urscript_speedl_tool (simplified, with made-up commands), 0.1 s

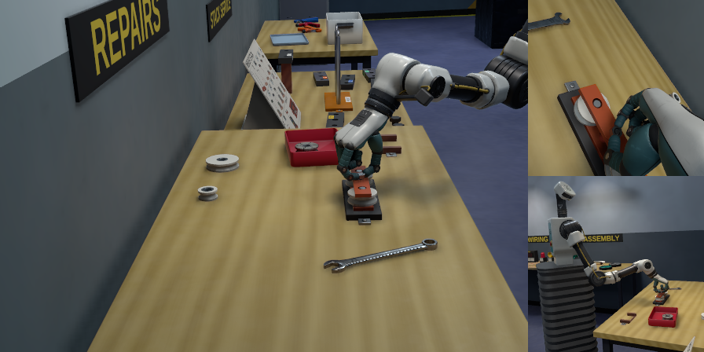R 168 489 1338, 1 100 -1, -88 0 -48, 3, tips 18 33 106, 19 59 108, 6 44 67, -10 40 60, -21 40 54. Base. Camera 534, -1 33 94, 100 4 0

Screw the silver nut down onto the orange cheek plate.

speedl(in_tool([-0.003, -0.006, 0.000, -0.03, 0.04, 1.95]), a=5)
rq_move(255)
set_thumb([0.000, 0.000, 0.000])
set_index([0.000, 0.000, 0.000])
set_middle([0.000, 0.000, -0.017])
set_ring([0.001, 0.009, -0.016])
set_little([-0.003, 0.007, -0.012])
set_base([0.000, 0.000, 0.00])
